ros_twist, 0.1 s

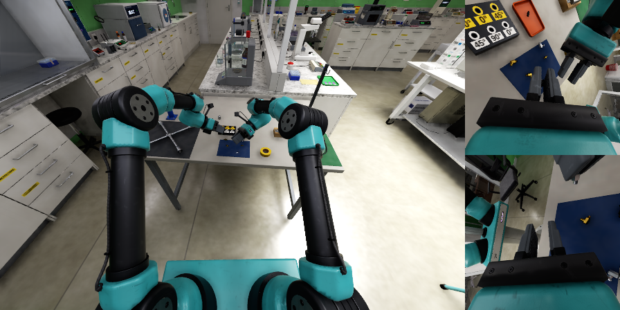R 679 -27 935, -45 77 -46, 85 21 -49, 22. L 738 52 959, 19 -78 -59, -70 -53 48, 9. Camera 49 -2 1500, 68 -1 -74, -2 -100 0

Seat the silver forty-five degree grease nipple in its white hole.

right_twist: {linear: {x: -0.009, y: -0.041, z: 0.000}, angular: {x: -1.18, y: -0.50, z: 0.31}}
right_gripper: {position: 0.022}
left_twist: {linear: {x: 0.228, y: 0.001, z: -0.054}, angular: {x: 0.86, y: -0.43, z: 0.14}}
left_gripper: {position: 0.000}
